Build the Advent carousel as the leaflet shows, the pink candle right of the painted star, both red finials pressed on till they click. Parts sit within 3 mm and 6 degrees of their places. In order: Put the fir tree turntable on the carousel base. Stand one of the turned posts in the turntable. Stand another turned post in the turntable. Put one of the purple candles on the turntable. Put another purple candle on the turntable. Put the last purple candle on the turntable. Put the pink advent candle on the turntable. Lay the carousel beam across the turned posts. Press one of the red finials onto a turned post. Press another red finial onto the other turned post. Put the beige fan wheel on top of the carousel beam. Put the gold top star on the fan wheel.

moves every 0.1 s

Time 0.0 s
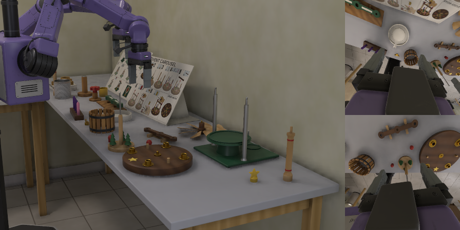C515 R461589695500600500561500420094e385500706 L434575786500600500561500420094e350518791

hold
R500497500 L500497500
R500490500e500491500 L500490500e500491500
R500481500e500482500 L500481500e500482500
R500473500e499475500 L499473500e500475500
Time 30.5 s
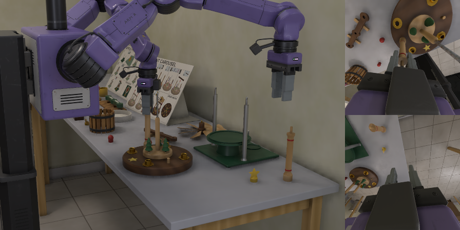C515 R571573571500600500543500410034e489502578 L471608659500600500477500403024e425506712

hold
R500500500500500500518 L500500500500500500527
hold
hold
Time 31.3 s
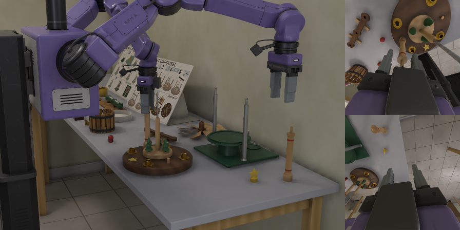C515 R572575574501600501544500410052e490503579 L471605659500600500477500403051e424506713

R518522537502493495500 L500462501e482486503
R521527545503492493500 L500457507e477486507
R523529550504491493500 L501459518e474490512
R523530550504491493500 L503469533e472498519
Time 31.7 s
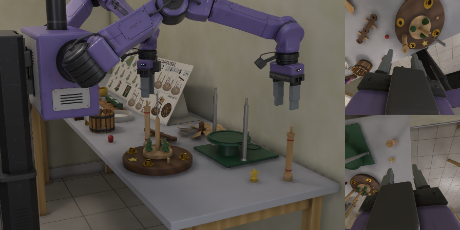C515 R580585590507600505553500415052e493510583 L471590663500600500477500403051e416501715

R523531549504491493500 L505483547e473507525
R519531540504492494500 L505495557e474513528
R513529525503494495500 L506501561e476516527
R506522511 L505504561e477517525
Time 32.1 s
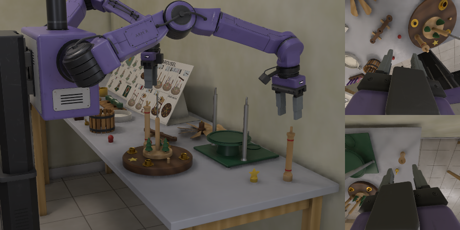C515 R586596603513599510560500420052e498520587 L473588683500600499477499403051e407505724

R502512503 L505505561e479518522
L505505561e481518520
R500500500 L505506561e483517517
L505507561e486517515
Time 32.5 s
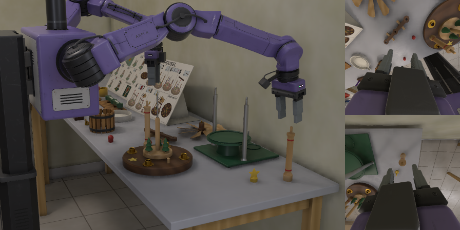C515 R586597603514598510560500420052e498522587 L474589702500600499477499403051e399512732

L505507560e488517513
L505506552
L503504541
L502503527
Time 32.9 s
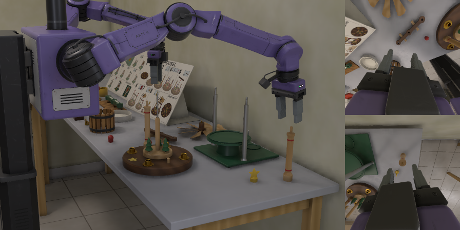C515 R586597603514599510560500420052e498522587 L476591722500600499477499403051e396517736

L501501514
hold
hold
hold
R501508501
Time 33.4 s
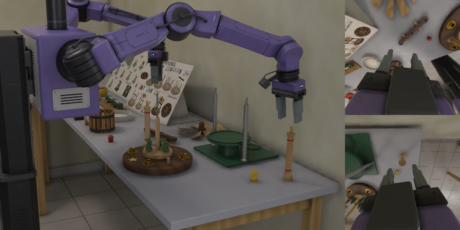C515 R586597603514598510560500420052e498522587 L476591724500600500477500403051e395517736

R503517501
R504528502
R506533503
R505532503
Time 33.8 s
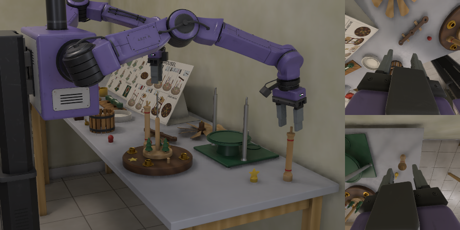C515 R588606604514599510560500420052e500527587 L476591724500600500477500403051e395517736

R504527503
R503520503
R501516502
R501509501
